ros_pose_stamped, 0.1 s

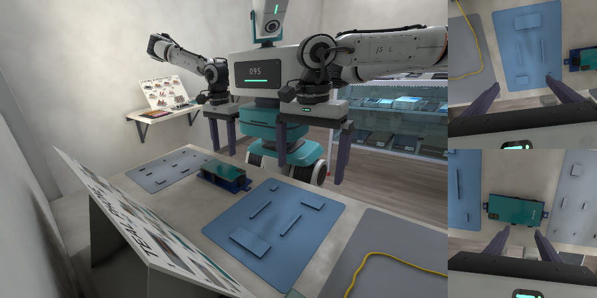R 320 -21 86, 2 1 -100, -1 -100 -1, 69. L 352 298 122, 0 0 -100, -1 -100 0, 128. Base. Camera 798 489 393, -63 -67 -40, -70 71 -10
right_pose: {position: {x: 0.3204, y: -0.0213, z: 0.0865}, orientation: {x: -1.000, y: 0.005, z: -0.008, w: 0.003}}
right_gripper: {position: 0.0690}
left_pose: {position: {x: 0.3520, y: 0.2983, z: 0.1222}, orientation: {x: 1.000, y: -0.006, z: -0.001, w: 0.001}}
left_gripper: {position: 0.1280}
base: {forward: 0.0000, left: 0.0000, turn_left: 0.000}

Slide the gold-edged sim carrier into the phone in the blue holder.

right_pose: {position: {x: 0.3248, y: -0.0705, z: 0.0935}, orientation: {x: -1.000, y: 0.005, z: -0.004, w: 0.001}}
right_gripper: {position: 0.1090}
left_pose: {position: {x: 0.3521, y: 0.2985, z: 0.1225}, orientation: {x: 1.000, y: -0.006, z: -0.001, w: 0.000}}
